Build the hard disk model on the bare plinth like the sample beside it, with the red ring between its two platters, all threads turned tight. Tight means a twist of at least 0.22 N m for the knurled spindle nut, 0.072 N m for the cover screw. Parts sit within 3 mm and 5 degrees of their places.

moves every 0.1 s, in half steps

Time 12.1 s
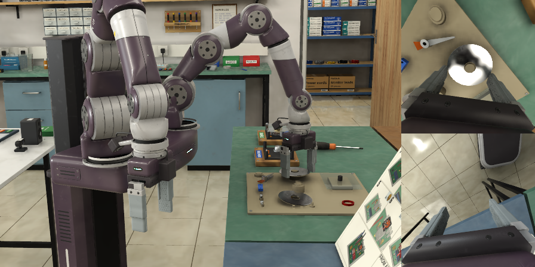C513 R477597491500600499540501592094e458487531 L574625643500600500586500552093e541506643

L498470504500502500500
L495462521500510500500
L494464543501518502500
L492474576501524502500
L488484598501528502500
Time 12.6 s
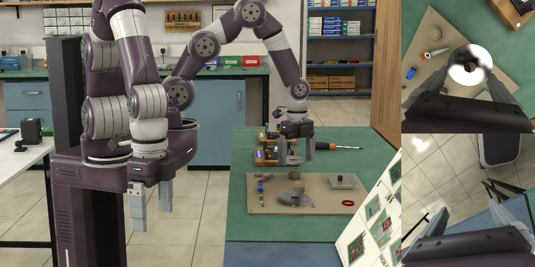C513 R477597491500600499540501592094e458487531 L573617652499600500591501541093e536501649

L487490611502528499500
L487492614502528499500
L487492614503528500500
L485490615503528500500
L485490615503526500500
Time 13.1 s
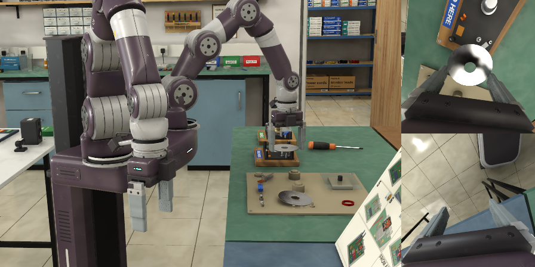C513 R477597491500600499540501592094e458487531 L570615682500600500599501516093e533501666

L486492612503528500500
L487496607503528500500
L487502597503528500500
L492512569503528500500
L494520541502526499500
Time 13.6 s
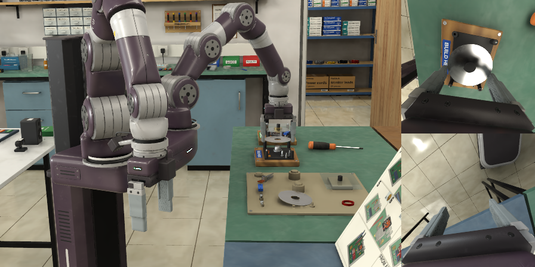C513 R477597491500600499540501592094e458487531 L567615706499600500600501493093e530505679

L498516518502516499500
L499506506
hold
hold
hold
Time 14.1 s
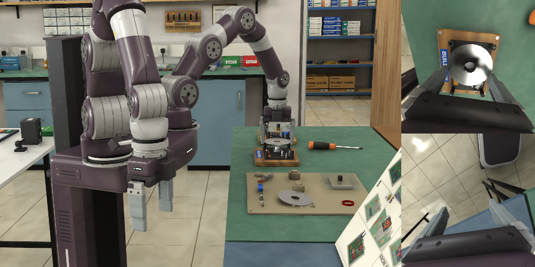C513 R477597491500600499540501592094e458487531 L567618709500600501599501483093e531507681

hold
L500510500
L502522499
L500524497
L500520500
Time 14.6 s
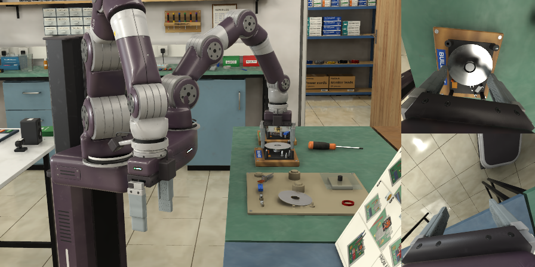C513 R477597491500600499540501592094e458487531 L567622709499600500599501483093e533510682

L498518501
L497516500
L497510500
hold
hold
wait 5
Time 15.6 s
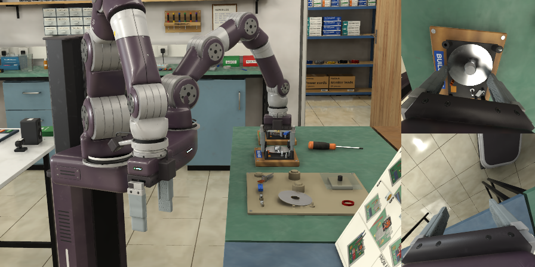C513 R477597491500600499540501592094e458487531 L567625709500600501599500483093e534512683

L498500497500500500510
hold
L498498497
L497494492
L496492491
